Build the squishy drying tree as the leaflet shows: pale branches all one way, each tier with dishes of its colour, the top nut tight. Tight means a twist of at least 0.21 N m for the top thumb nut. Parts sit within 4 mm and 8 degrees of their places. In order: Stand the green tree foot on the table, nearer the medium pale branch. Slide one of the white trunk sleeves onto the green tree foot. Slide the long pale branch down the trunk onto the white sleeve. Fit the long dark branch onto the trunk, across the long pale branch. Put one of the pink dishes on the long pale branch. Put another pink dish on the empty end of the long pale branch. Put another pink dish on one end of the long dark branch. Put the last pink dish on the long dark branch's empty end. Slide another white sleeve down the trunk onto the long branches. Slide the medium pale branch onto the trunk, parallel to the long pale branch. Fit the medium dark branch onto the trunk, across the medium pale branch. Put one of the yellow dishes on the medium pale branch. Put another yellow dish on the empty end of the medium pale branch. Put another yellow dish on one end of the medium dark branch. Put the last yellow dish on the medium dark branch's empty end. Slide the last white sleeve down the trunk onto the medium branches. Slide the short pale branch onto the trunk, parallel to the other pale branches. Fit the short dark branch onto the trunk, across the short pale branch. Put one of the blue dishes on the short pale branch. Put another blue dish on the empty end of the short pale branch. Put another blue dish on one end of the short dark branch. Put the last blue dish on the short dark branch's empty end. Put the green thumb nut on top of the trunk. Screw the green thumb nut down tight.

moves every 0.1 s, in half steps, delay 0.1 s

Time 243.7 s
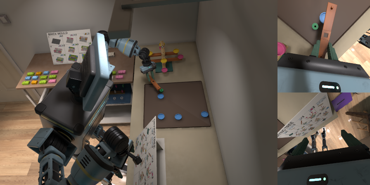C549 R461721342500600500461500408110e404690297 L489787536518594471415500447025e408710564

L525444570500460500500
L526446573500460500500
L528446571502462500500
L530446571502462500500e508492500
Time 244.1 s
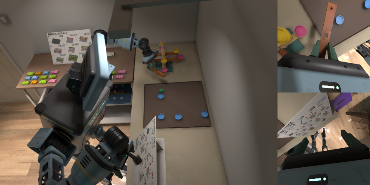C549 R461721342500600500461500408110e404690297 L494775551525594477434500425025e404707564

L533446570502462500500e512494500
L533448570502462500500
L535450570502460500500
L535452570500460498500
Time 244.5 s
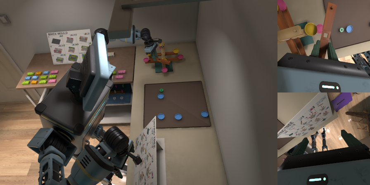C549 R461721342500600500461500408110e404690297 L501763566530594486458500409025e407705563

L533458570500462498500
L528464571502464500500
L524478564502466500500e528502502
L516492554502470498500
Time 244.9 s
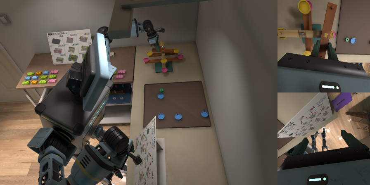C549 R461721342500600500461500408110e404690297 L507754582533594495486499401025e414702563

L503506544502478498500
L495514534502484498500
L494516519500490500500
L496510509
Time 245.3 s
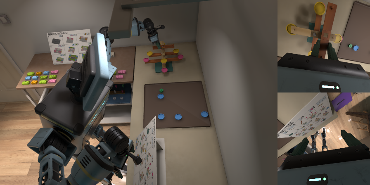C549 R461721342500600500461500408110e404690297 L508756590534594501501500400025e417703564

hold
L498502500
hold
hold
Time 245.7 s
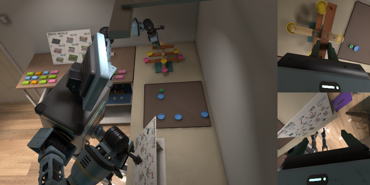C549 R461721342500600500461500408110e404690297 L507757591534594501502500400025e417703564

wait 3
L500498508
L500498520500498498500
L500500531
L499502535
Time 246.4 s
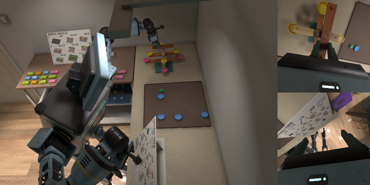C549 R461721342500600500461500408110e404690297 L507757593534594501503500400025e417704564

L498506528
L498510518
L500512508502498500500
L502514502
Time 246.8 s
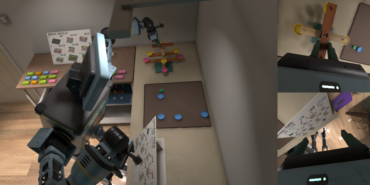C549 R461721342500600500461500408110e404690297 L507758599535594501503500400025e419705564

L500512498
L500508498
hold
hold
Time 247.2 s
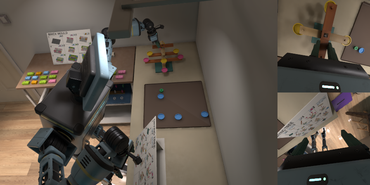C549 R461721342500600500461500408110e404690297 L507761599534594502504501400025e419705564

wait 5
L500502500
L498504500
L498508500
L498510502
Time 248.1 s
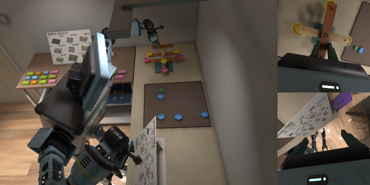C549 R461721342500600500461500408110e404690297 L507761599534594502504501400025e419705564

L500512500
L500510500
L500510500
L500512500
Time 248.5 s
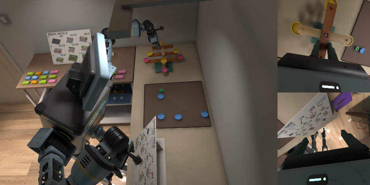C549 R461721342500600500461500408110e404690297 L507764599534594502504501400025e419706564

L500512500
L500510500
L500500500
hold
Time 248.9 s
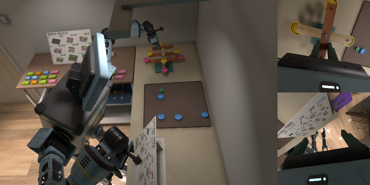C549 R461721342500600500461500408110e404690297 L507765599535593502504500400025e419706564

L500500500
hold
hold
hold
L500504500
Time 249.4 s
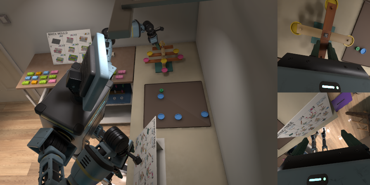C549 R461721342500600500461500408110e404690297 L507765599534594502504501400025e419706564

L500506500
L498508500
L500510500
L500510500
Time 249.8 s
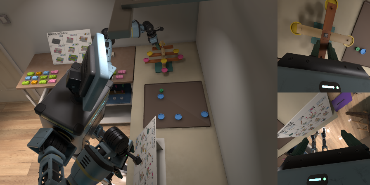C549 R461721342500600500461500408110e404690297 L507765599536593502504501400025e419706564

L500510500499502504500
hold
hold
L502502502500500500500
hold
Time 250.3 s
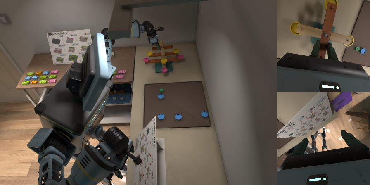C549 R461721342500600500461500408110e404690297 L507765599535593501503500400025e419706564

hold
L500502500
L500500500
hold
hold
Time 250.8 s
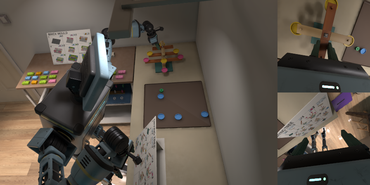C549 R461721342500600500461500408110e404690297 L507765599535593501503500400025e419706564

hold
L500500500500500500515
L500504500
L498508500500500502500
L498508498
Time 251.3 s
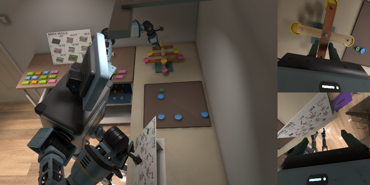C549 R461721342500600500461500408110e404690297 L507765599535594501503500400040e419706564

L500504498500500502500
hold
hold
L498498502
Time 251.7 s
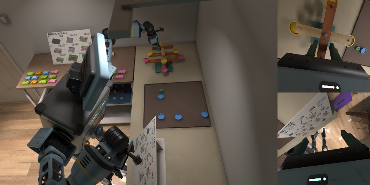C549 R461721342500600500461500408110e404690297 L507766599534594501503500400040e420706564

L494486501
L490472498
L484456491500502500500
L478448475500506500500
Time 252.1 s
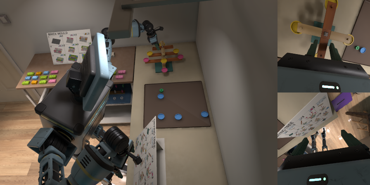C549 R461721342500600500461500408110e404690297 L506763599534594501503500400040e418705564

L481464445500516498500
L485492415499524496500e452492494
L492520398497528493500e458506498
L497536395497530493522e467512500
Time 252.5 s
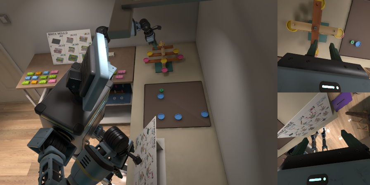C549 R461721342500600500461500408110e404690297 L502756588536593498492501400040e410701563

L501546394497530493500e480512500
L503550396497528493500e487514502
L505552397497528493500
L504554399495528495500
